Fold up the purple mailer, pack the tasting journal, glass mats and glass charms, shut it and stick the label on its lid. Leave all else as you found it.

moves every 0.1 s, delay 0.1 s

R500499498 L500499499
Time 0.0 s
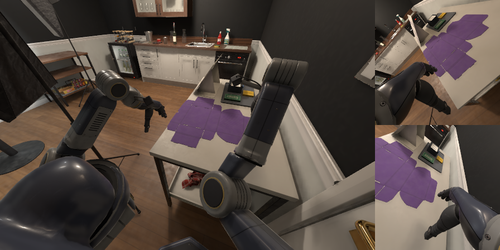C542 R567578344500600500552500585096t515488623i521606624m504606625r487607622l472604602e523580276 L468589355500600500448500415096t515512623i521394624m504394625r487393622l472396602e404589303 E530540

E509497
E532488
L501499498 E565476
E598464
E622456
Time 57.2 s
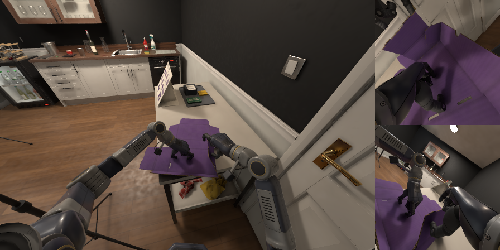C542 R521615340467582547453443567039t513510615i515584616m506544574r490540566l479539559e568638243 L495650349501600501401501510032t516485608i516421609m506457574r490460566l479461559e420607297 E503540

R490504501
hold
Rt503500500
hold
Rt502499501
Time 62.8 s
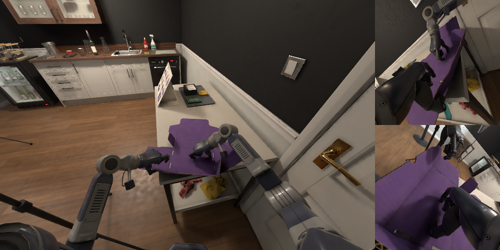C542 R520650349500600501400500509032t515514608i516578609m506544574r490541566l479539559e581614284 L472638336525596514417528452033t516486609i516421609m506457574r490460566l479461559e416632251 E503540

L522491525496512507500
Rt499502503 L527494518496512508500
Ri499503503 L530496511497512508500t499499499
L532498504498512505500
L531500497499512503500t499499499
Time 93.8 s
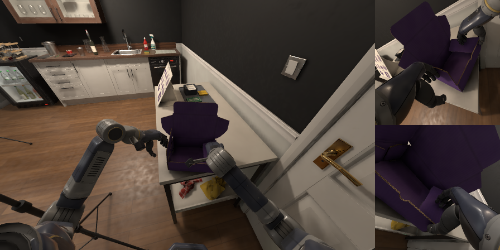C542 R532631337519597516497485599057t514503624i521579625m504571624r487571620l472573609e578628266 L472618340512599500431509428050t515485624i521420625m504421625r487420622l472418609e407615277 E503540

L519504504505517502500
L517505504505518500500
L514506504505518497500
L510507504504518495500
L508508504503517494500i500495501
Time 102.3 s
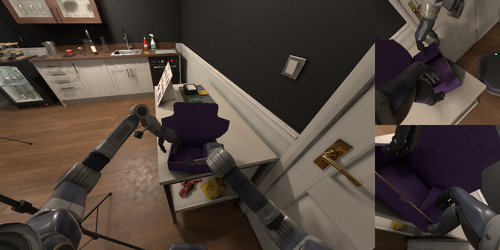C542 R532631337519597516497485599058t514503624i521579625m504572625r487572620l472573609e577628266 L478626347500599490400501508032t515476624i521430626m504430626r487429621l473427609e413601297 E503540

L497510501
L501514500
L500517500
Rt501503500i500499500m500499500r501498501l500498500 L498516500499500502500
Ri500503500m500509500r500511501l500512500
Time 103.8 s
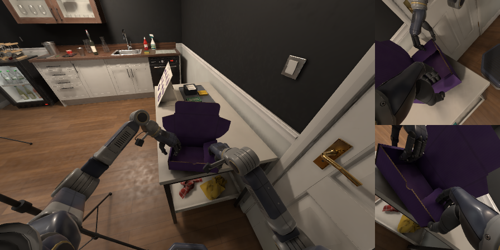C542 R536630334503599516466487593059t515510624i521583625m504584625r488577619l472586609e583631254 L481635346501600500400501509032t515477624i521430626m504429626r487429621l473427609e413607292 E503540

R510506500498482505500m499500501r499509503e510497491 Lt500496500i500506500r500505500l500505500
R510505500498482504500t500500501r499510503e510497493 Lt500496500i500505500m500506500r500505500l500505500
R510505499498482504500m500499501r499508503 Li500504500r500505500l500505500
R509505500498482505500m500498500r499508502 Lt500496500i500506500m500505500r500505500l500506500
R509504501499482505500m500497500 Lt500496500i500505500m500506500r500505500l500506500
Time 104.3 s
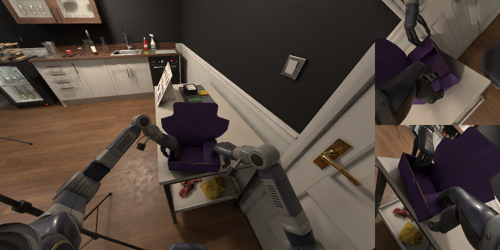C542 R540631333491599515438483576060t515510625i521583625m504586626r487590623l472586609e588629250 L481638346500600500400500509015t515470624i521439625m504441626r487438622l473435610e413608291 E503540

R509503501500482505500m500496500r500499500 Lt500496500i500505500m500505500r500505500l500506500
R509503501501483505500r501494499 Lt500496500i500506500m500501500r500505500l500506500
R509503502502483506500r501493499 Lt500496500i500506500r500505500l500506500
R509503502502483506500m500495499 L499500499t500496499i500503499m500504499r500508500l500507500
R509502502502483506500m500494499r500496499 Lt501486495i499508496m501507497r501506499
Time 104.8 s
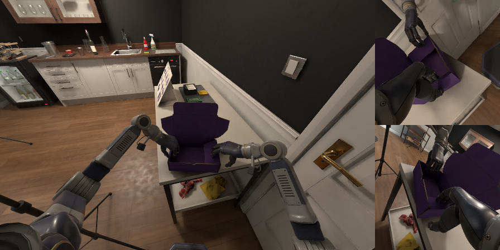C542 R543632334476596512417473549060t515510625i521583625m504586626r488587622l472586609e592626252 L481638345501600500400501509007t515466625i521445627m504444626r487446622l472446610e413608291 E503540

R509502503502483506500r500496500 Lt503476490i499513494m501510496l500502499
R509502503502483506500m501493499r500496500 Lt503472488i499514493m501509495r501506497l501503499
R509502503503483506500m501492499r500496500 Lt503472488i499515494m500509496r501505498
R509502503503483506500r500496500e508487517 Ll501502499
R508502503502484505500m500492499r500496500 Ll501503499
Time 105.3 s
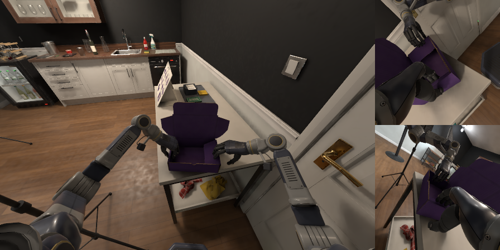C542 R546633336463593507410463521060t515510625i521584625m504586625r487585622l472586609e596621260 L481638345501600500400501510004t515465624i522446625m504446626r487447622l472447610e413608291 E503540

R507501501501490503500i500498500m500491499r500496500 Ll501502499
R505501500501497501500
R504500499i500496500m501490499
hold
R502500500i500495501
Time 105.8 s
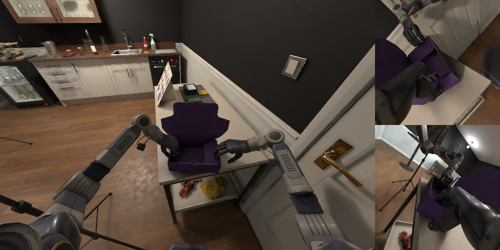C542 R547633336459591504409459509060t515510625i521585625m504585625r487584622l472586609e596619263 L481638345501600500401501510004t516465624i523446626m503446626r487447622l473447609e413608291 E503540

R492497502500499500500m500490499
R482493505500497499500i500495500m500490499r501497499
R475494507500498492500i500498499r501501500
R474498508500499485500i500502500m500499500r500503500
R482504506499500482500i500503500m500501500
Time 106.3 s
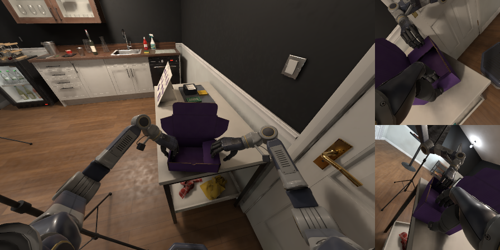C542 R538632339467594502406467507052t515510625i521580625m504575624r488582621l472586609e595615270 L481638345500600500400500510004t516465624i523446626m503446626r487447622l473448609e413608291 E503540

R491508504499500482500m500503500e502483518
R495511502499500482500m500504501 Li497515493r501505497
R497512500499500484500t500503500i500496500m500500501r500496500l500497500
R499514500497499490500i500495500m500501501r500495500l500496500
R502514500496498497500t500504499i500495500r500495500l500496500
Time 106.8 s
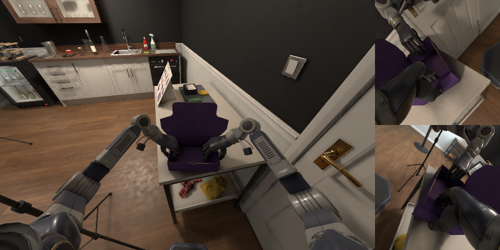C542 R535637341498600499400498507053t515511625i521581626m504579625r488582621l472584610e595609278 L481638345500600500400500510004t515465624i520446625m503447626r488447622l473448609e413608291 E503540

R503511500496499500500t500504499i500495500r500495500l500496500
R503507499497500500500t500504500i500500499r500495500l500496500
R503506499497500500500t500504500i500501500r500495500l500496500
R504505499497500500500t500504500r500501500l500496500
R504504500498500500500t500504500r500501500l500496500
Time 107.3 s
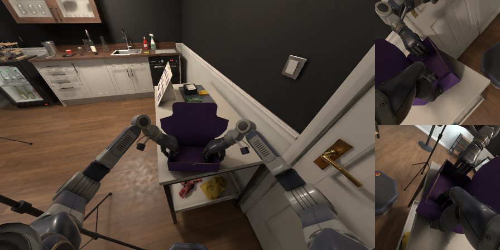C542 R537642341499600491400499506046t515518624i521579625m504579625r487575621l472577610e594609279 L481638345500600500400500510004t515465624i519446625m503447626r488447622l472448609e413608291 E503540

R503503500498500500500t500504500l501496500
R503502499t500504500l501496500
R503501499t500504500l500496500
R503501499t500504500r500500501l500496500
R503500499t500504500r500500501l500501500
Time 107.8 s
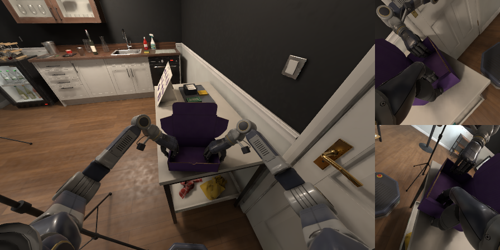C542 R539643341499599489400499505040t515524624i521579625m504580625r487577622l472572610e594609279 L481638345500600500400500510004t515465624i519446625m503447626r488447622l472448609e413608291 E503540

R503500499t500504500r500499500
R503500499500500501500t499503500r500499499
R503499499500500503500t499503500
R503498499501500506500t500503500r500499500
R503497499501500507500t500503500r500499500l500500499
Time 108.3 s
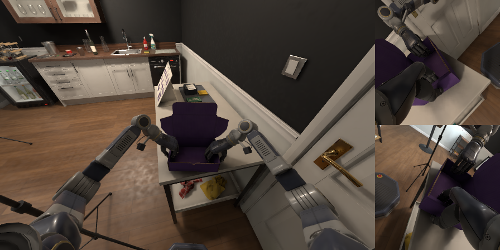C542 R540643341496599490400496505036t515529624i521579626m504580626r487578621l472574610e594610278 L481638345500600500400501510004t515465624i519446625m503446626r488447622l472448609e413608291 E503540

R502497499501500508500t500503500r500499500l500501500
R502497499500501508500t500503500r500499500
R503497498500501507500
R502498499500500504500t500503500r500499500
Rt500503500r500499500l500501500 Lt502473488r500504498l500501500
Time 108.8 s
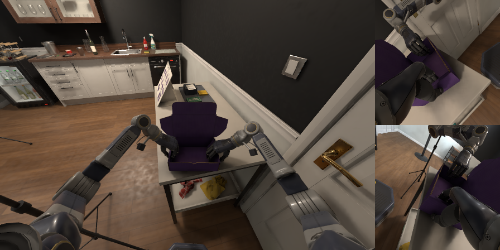C542 R540642340482598491402482505031t515533624i521579626m504580626r487579622l472576610e594612275 L481638345500600500400501510004t515465624i519446625m503446626r488447621l472448609e413608291 E503540

R500499499t500503500
Rt500499500
Rt501512495i500492499m500495499r500497499
Rt503526488i500484497m500491498r501495499
Rt505534482i499479495m500488497r501494499l501499500
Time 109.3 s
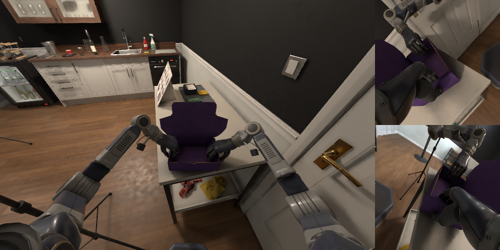C542 R541642340482598490402483505021t516539622i521575625m504576625r488577621l472577610e594612275 L481638345500600500400500509004t515465624i519446625m503447626r487447621l472448609e413608291 E503540

Rt504530484r500495499
Ri499482496r500495499
R499499499501500501500t504529485i500482496l500499500
R499498499501500502500
R500498499500500504500
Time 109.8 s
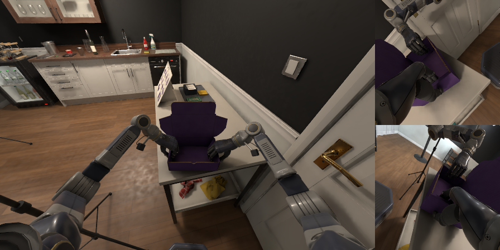C542 R541642340481598491402481505019t515540622i521574625m504575625r487575621l473576610e594612275 L481638345500600500400500509004t515465624i519446625m503447626r487447621l472448609e413608291 E503540

R500498499500500505500
R501498499500500505500
R501497499500500505500e502500499
R500497499500500505500t503526486r500495499e502500499 Li501514494m501507497r501503499
hold
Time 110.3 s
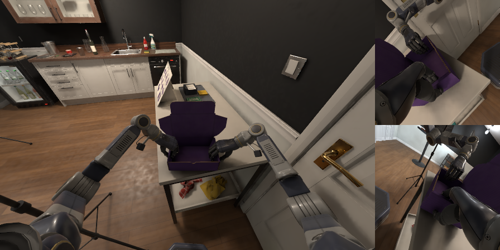C542 R541641340473596491404473505015t516543622i521572625m504573624r488574621l473576609e595613274 L481638345500600500400500509004t515465624i520446625m503447626r487447621l472448609e413608291 E503540

hold
Lt501472488i498512495
Rr500496500l500498500
hold
hold
R498500501500500497500t501513494i500492498m500497499r500498499l500499500
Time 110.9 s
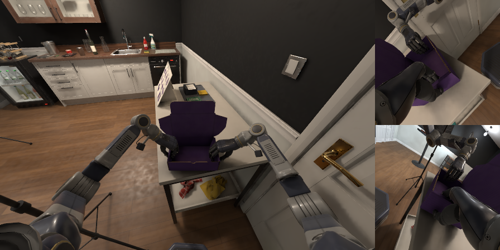C542 R541641340473596491404474504014t516543622i521571625m504573624r487573621l473575609e595613274 L481637345500600500400500509004t515465624i521446625m504447626r488447621l472448609e413608291 E503540

R496501502500500494500t500501500i500501500m500501500r500500499l500501500 Li499513494l501501500
R495501502500499492500t500499500i500502500m500502500r500502500l500503500
R494501501500499491500t500498500i500503500m500503500r500503500l500504500
R494501501500499491500m500502500l500501500
R495502502500498491500i500499500m500499500r500499500l500498500
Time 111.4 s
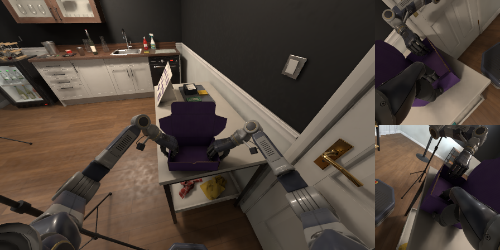C542 R540642342489599490401490503024t516536623i521574625m504575624r487575621l473578609e594609278 L481638345500600500400500509004t515465624i522446625m504447626r488448621l473449610e413608291 E503540

R496502502500498491500t500504498i500497500m500496500r500496500l500495500
R496502502501498491500i500495500m500494500r500495500l500495500
R496502501t500505498
R497501500500500498500t499506498
Rt499507498 Ll500502499
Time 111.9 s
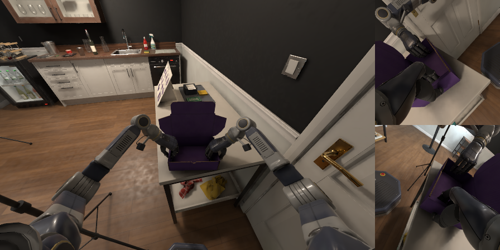C542 R540643343500599489400500501019t517535623i521569625m504569624r487570621l473573609e593606282 L481638345500600500400500509004t516465624i522446625m504447626r488448621l473449610e413608291 E503540

Rt498495501i500498501m500498501r500497501l500496500
Rt498493502i500497501m500497501r500496501
R499501499i500496500m500496500r500496500l500495500
Ri500494500m500501500r500494500l500495500
Rt500501500i500499500m500499500r500494500l500495500
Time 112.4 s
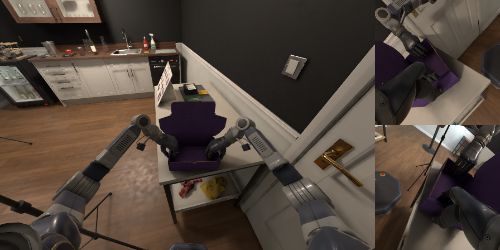C542 R539643343500599489400500501023t515528625i521565626m504568625r487565622l473566609e593606282 L481638345501600500400501509004t516465624i522446625m504447626r488448621l472450609e413608291 E503540

Rt502515496i500492498m500496499r501498499
Rt503529489i499485495m500492498r501495498 Ll502501500
Rt504537482i499480492m500490496r501493498
Rt504534483r500494498
Rt504533484i499481493m501491497r500494498l499498500
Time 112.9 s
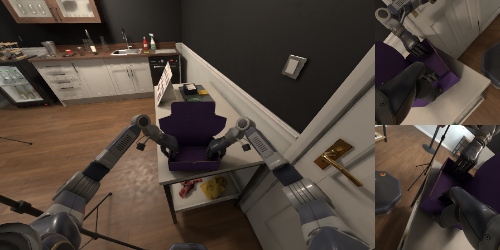C542 R540644343500599489400500501004t515539621i521557623m504560623r488561621l473564609e593606282 L480638345500600500400500509004t516466624i522446625m504447626r488448621l474450609e413608291 E503540

Rt504527487r500497499l499497500
Rt504527487i499484494m500495499l500497500
Rt504528486i500483493m500493498l500497500
Rt504529485
hold
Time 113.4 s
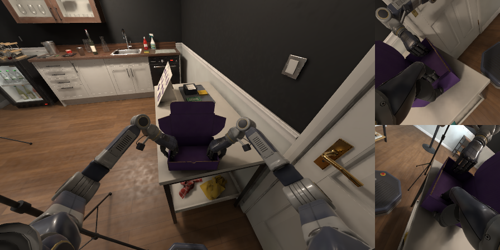C542 R540644343500599489400500501003t516539622i522558624m504559624r488559620l472560609e593606282 L480638345500600500400500509004t516465624i522446625m504447626r488448621l474450609e413608291 E503540

hold
R495498499500501501500 L499500504500502500500
R492498500500504501500 L497500509500504500500
R491499502500505500500 L496500511500505499500
R491499502501504500500 L496500511500505499500
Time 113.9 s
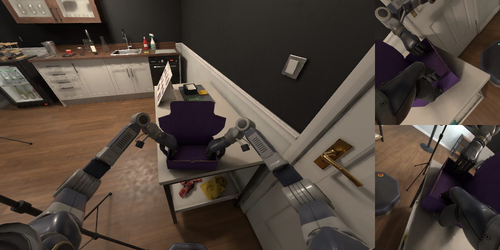C542 R538644344499599489400500506003t516539622i523558624m504558624r488559620l472559609e593607282 L478638349500600500401500515004t516465624i522446625m504447626r488448621l474450609e414605293 E503540

Rt503529485m500493496r500498500
R496498499500501501500i497484493l500498499 L501500501
hold
Rr501497499
Rt502522490i500488495m500495497
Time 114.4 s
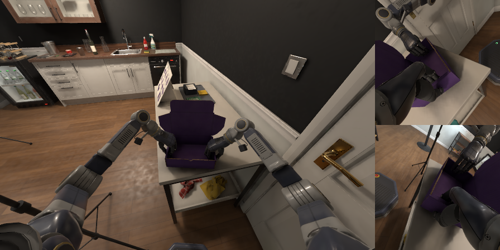C542 R537644344499599489400500508004t515539622i520558624m504558623r488559621l472559609e592607281 L478638350500600500401500516004t516465624i522446625m504447626r488448621l474450609e415604295 E503540

R497498500t501508497i501496498m500498499r500499500l501500500
R496498501501499500500t500499500i501501500m500501500r499501500l500501500
R495498501t500498500i500502500m500502500r499503500l500503500
R495498501501499500500t500498499i500504500m500504500r500504500l500504500
R496498500500498500500t501499499i500505500m500505500r500505500l500505500
R497498500t501495500i500505501m500505501r500506501l500508500
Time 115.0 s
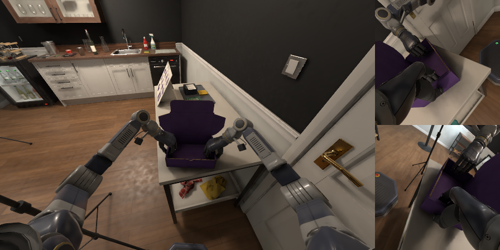C542 R536643344499599489400500505016t515531623i520561624m504562623r487563621l472563609e591607283 L478638350500600500401500516004t516465624i522446625m504447626r488448621l474450609e415604295 E503540

R497498501500499501500t501495501i500505502m500504502
R497498501501499501500t500495501m500503502
Rl500502500
Ri501501500r500501500
Rm500501500
L500500499
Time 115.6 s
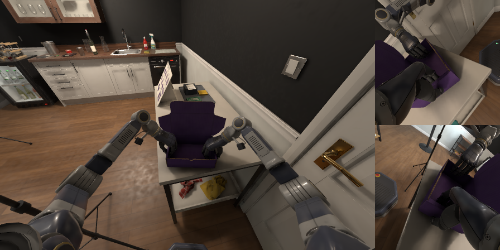C542 R535643345499599490400499504028t515524624i521567625m504567625r487568622l472570609e591606283 L478638350501600500401501516004t516465624i522446625m504447626r488448621l474450609e415604295 E503540

Rt500501500
Rt500502500
R500499498
R501499496t499503500
R501498495
hold
Rt501502500
hold
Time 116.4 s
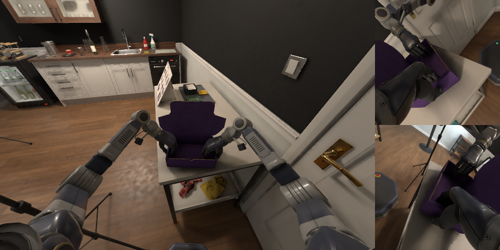C542 R535642344499599490400499504026t514526625i521567625m504567625r487568622l472570609e591607283 L478638350500600500401501516004t516465624i522446625m504447626r488448621l474450609e415604295 E503540

Rt501502500
R501496499t501499500i500503500m500503500r500503500l500503500
R502482499e504489505
R503467499t501498499
R505462499t500498500
R506466500
R512478503
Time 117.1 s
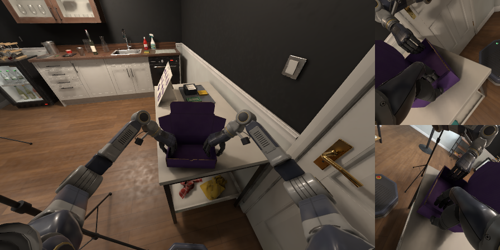C542 R537629344498600490400499504031t515524624i521570626m504570625r487571622l472573609e594601285 L478638350500600500401501516004t516465624i522446625m504447626r488448621l474450609e415604295 E503540

R516491504
R511502502
R503510500 Li498514494m501506497l499501499
R500513499
R500512499
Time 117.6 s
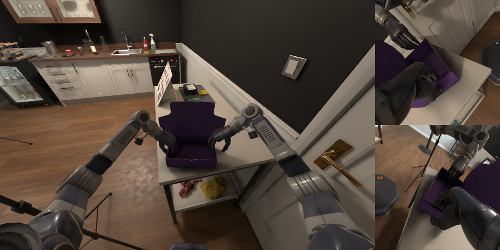C542 R541629345498599490400498504032t515523625i521570626m504571625r487571622l472573609e595601285 L478638350500600500401501516004t516465624i522446625m504447626r488448621l473450609e415604295 E503540

R501509499
Ri499499500
R501501499500500499500 Ll501501500
Rm501498500
R501498499t500495499i500503499m501503500r501504500l500505500 Lt500480493i498511496m500504498r500502499
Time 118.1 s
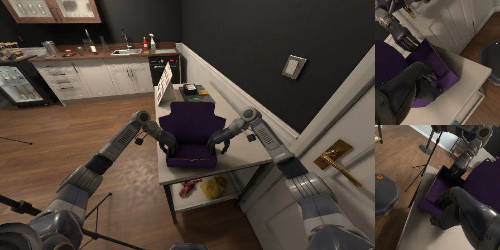C542 R541631345498599490400499504033t515523625i521572626m504571625r487571622l472573609e594601285 L478638350501600500401501516004t516465624i522445625m505447626r488448621l473450609e415604295 E503540

R502489499t500487500i500513499m501512500r501509500l501511500e503492504 Lt500494498i499503499m500501499r500501500l500500499
R501480499t500480500i500523499m500522500r501517500l500520499 Lt500501500i500499500m500499500r500499500l499499500
R500477498t500475500i500526500m500523500r500521501l500522496 Lt500502500i501498500m500498500r500498500l499498500
R499479497500502500500t500478499i500521499m499523500r500523500l499519493 Lt500503500i501497500m500497500r500496500l499496500
R500483495501504501500t500485498 Lt500504500i500495500m500495500r500494500l500495500
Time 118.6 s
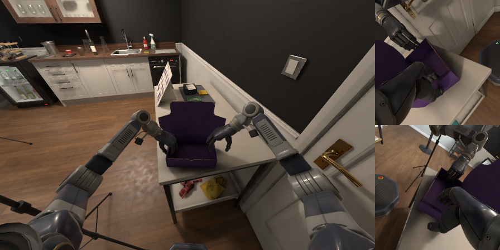C542 R541622345499599490400499505091t515495625i521602625m504599626r488597623l472599605e596597286 L478638350500600500401501516010t516468624i523443626m504444626r487446621l472448609e415604295 E503540

R501488492501505501500r500510499 Lt499512500i500486500m500487500r500484500l499483500
R501492489501508501500l500502499 Lt499509500i499487500m500487500l499484501
R501495488502510501500 L500495499m500489500r500490500l500489500
R501498487502511501500 L499479499r500495500l501492500
R501499486502511501500 L498464499
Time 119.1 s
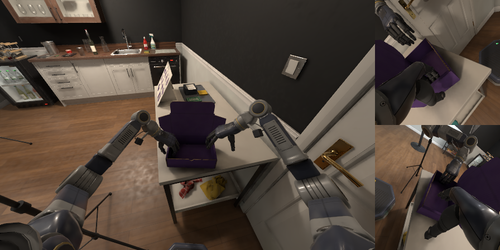C542 R542618340496600494402497521096t515488623i521606624m504606626r488606622l472604602e600602279 L478634350501600500401501516034t515478624i522429626m504429626r487429621l472430609e414603295 E503540

R501499485502511501500e509510482 L498461498500499500500m500500499e495482508
R502499485502511501500 L498465495500497500500t500504500i499496499m500497499r500496500l500495500
R502499486502511501500 L496476490501492499500t500512500i499488500m500488500r500488500l500488500
R501499486502511502500 L495487486501487498500t500520500i500480500m500481500r500481500l500481498
R500498486502511502500 L494495483501484497500t500524500i500476500m500478501r500478500l500479495
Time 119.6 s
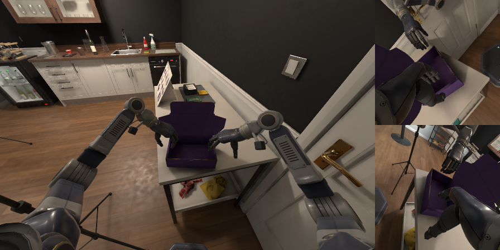C542 R542618333492600499409494541096t515488623i521606624m504606626r488606622l472604602e603609269 L476619347502600501400502505058t515489624i521416626m504417626r487416622l473413609e410600294 E503540

R500498486502511501500 L495498481501483497500t500523499i500478499m500477500r500480500l500483493
R501499486502511501500 L495499480501483497500l499489495
R501500485502511501500 L495499481501483497500i500494499r500492500e490516475
R501499485502511501500 L495499481501483497500r500495500e491515475
R501499486502511501500 L495499480501483497500
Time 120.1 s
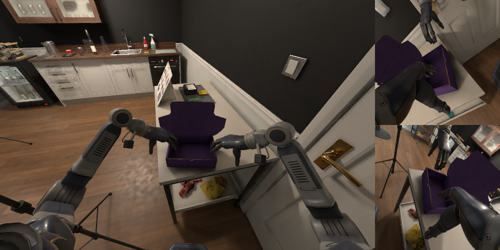C542 R542617326491599504419490557096t515488623i521606624m504606626r488606622l472604602e603616259 L474618338506600504403507476096t515512623i521394624m504394626r487395622l472397603e403610280 E503540

R501499486502511501500 L495499480501483497500
R501499486502511501500 L495499481501483498500
R501499486502511501500 L496499480501483498500
R501499486502511501500 L496499480501483497500
R501499486502511501500 L495498481501483497500
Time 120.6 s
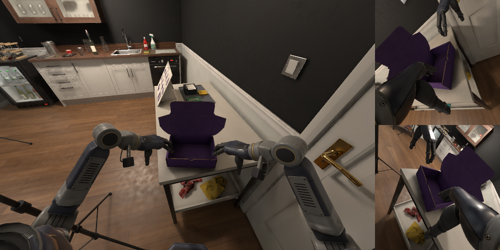C542 R543617319490599511435485574096t515488623i521606624m504606626r488606622l472604602e599622249 L471618327510599510419514443096t515512623i521394624m504394626r487393622l472397603e404620265 E503540

R501499485502510501500e493508484 L495499481501483497500
R501499486502511501500e492508484 L495499480501483498500
R501499487501510501500e490509486 L496499482500485498500
R500500492501506500500 L498499489500491499500
R500500497
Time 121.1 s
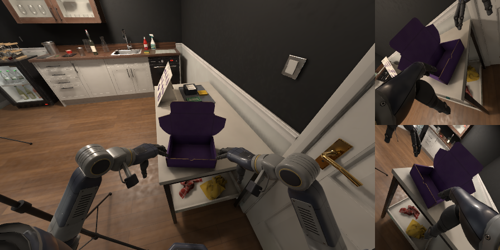C542 R543617313491598516449482584096t515488623i521606624m504606626r488606622l472604602e594627242 L469618319511598514438518423096t515512623i521394624m504394626r487393622l472397603e410628254 E503540

hold
hold
E502499
E516495
E541489
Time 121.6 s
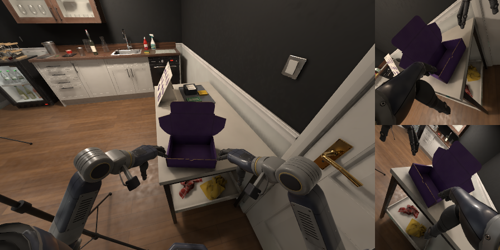C542 R545617312492598516450482585096t515488623i521606624m504606626r488606622l472604602e594627240 L470618319511598514437518424096t515512623i521394624m504394626r487393622l472397603e411628255 E504540

E572480
E603472
E628465
E646460
E655457
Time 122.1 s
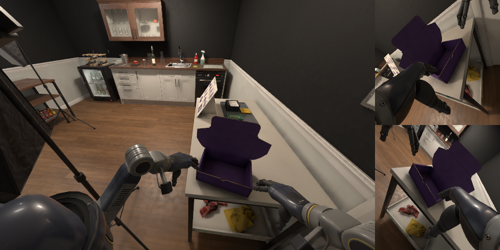C534 R579620282500598518494482598096t515488623i521606624m504606626r488606622l472604602e591631195 L516621322516598507410518461096t515512623i521394624m504394626r487393622l472397603e434631292 E531533

E655457
E645460
E626465
E600472
E568481
